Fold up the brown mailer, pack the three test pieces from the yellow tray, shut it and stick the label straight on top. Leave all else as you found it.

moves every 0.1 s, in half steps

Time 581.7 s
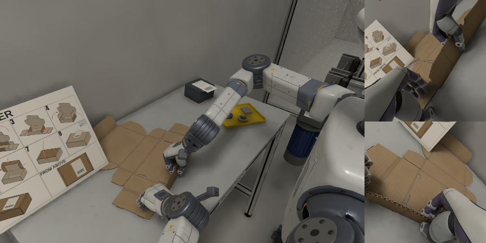C535 R506664403513599492415515550000t513538623i521548623m505551622r487553621l472554610e572589457 L492664366486597519557524422030t515476624i521431625m504431625r487430622l473428609e487624258

R500506500 L493508498
L493510498
Ri498487494l500499500 L493510498
R500506500500500500500 L490510500
Ri498485491 L487510502
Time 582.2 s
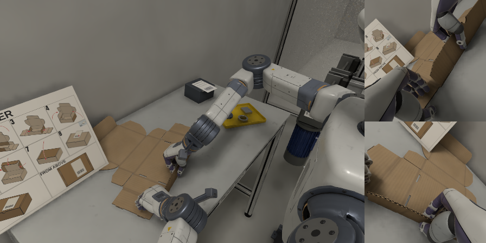C535 R506664403513599492414515550000t512538623i517549623m505551622r487553621l472554610e572589456 L490665366486597519557524422029t517475624i521431625m504431625r487430622l473428609e487624257

R501504502i501479487 L485510506
Ri501480488 L485510506t497502501
Ri498485492 L486510505
L485510504
hold
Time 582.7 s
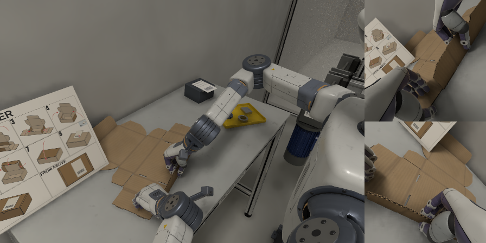C535 R506664403513599492415515550000t513538623i522549623m505551622r488553621l472553610e572589457 L488665367487597519557524422029t517475625i521431625m504431625r487430622l473428609e486624258

Ri498486492 Lt496502500
hold
hold
Ri499482490 Lt495502500
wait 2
R496504501499504498500i498484491 L490510500501502502500
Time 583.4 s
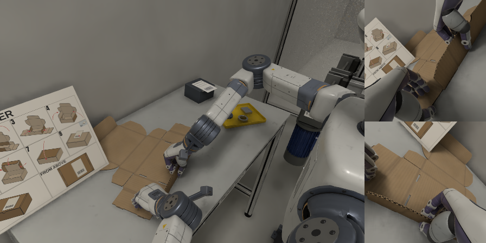C535 R506664403513599492414515550000t513538623i521549623m505552622r488553621l472553610e572589457 L488665367487597520557524422029t516475624i521431625m504431625r487430622l473428609e486623258

R493504500 L484510502t495503501
R490504500500506500500i498485492 L480510500500504500500
R487502500500506500500t507537479i497486493 L480510500498504501500
R487502500500506500500 L480512500498504501500t496503500
R487504500500506500500 L481512502500504500500
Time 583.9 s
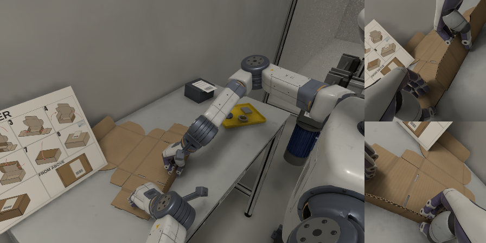C535 R504664403513599492416515553000t513538623i523548623m505551622r488554621l472554610e571590456 L485665368487597520554524419030t515475625i521431625m504431625r487430622l473428609e486622257

R487504500498506501500i497488494r501494497 L480512500500504500500
R487504500497506500500 L480512500501504502500
Ri498487493l501498499
Ri500482490 L487512500
Ri500481489r501494498 Lt494500500
